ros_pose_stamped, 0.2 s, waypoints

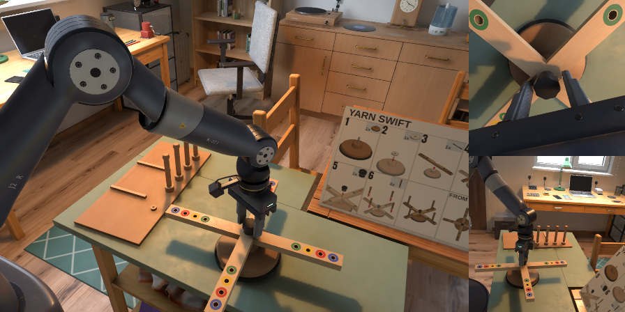R 500 -317 103, 0 0 -100, 41 91 0, 46. Base. Camera -12 -517 682, 74 35 -57, 45 -89 2
pose: {position: {x: 0.5000, y: -0.3172, z: 0.1030}, orientation: {x: -0.209, y: -0.978, z: 0.001, w: 0.001}}
gripper: {position: 0.0461}
base: {forward: 0.0000, left: 0.0000, turn_left: 0.000}

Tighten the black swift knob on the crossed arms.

pose: {position: {x: 0.5000, y: -0.3172, z: 0.1034}, orientation: {x: 0.122, y: -0.992, z: 0.001, w: 0.002}}
base: {forward: 0.0002, left: 0.0003, turn_left: -0.001}
